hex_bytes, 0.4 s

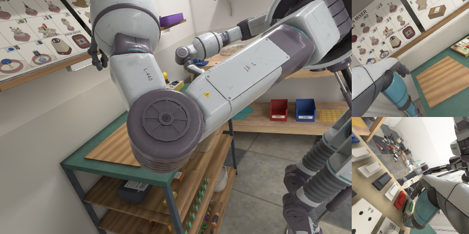R 60 461 1186, -17 90 -40, 92 -1 -40, 34, tips 20 20 153, 22 93 154, 9 56 79. L -217 113 713, 0 100 0, 90 0 -43, 119, tips 22 14 152, 30 -130 154, 6 -130 154. Base. Camera 1385, -9 44 89, 98 20 0

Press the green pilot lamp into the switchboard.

76E7AA65F92490B93E9C68077A68008008798008007E288E800800800800800800000800800800800800800800800800800800800
